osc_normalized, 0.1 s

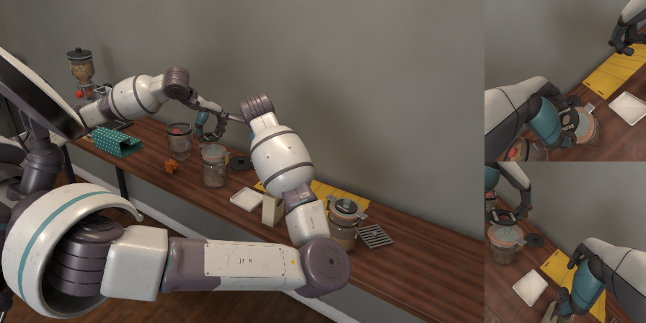R 745 -200 219, -1 0 -100, 99 17 -1, 30, tips 25 23 133, 24 93 135, 9 54 93. L 780 41 217, 0 0 -100, -97 25 0, 59, tips 22 -17 153, 30 -97 154, 6 -96 154. Base. Camera -145 -691 834, 72 46 -53, 55 -84 2

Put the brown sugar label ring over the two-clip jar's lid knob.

[0.000, 0.000, 0.000, 0.000, 0.000, 0.000, 0.50, 0.000, 0.000, 0.000, 0.000, 0.000, 0.000, 0.000, 0.000, 0.000, 0.000, -0.017, -0.009, 0.000, 0.000, 0.000, 0.26, 0.000, 0.000, 0.000, 0.000, 0.000, 0.000, 0.000, 0.000, 0.000, 0.000, 0.000, 0.000]
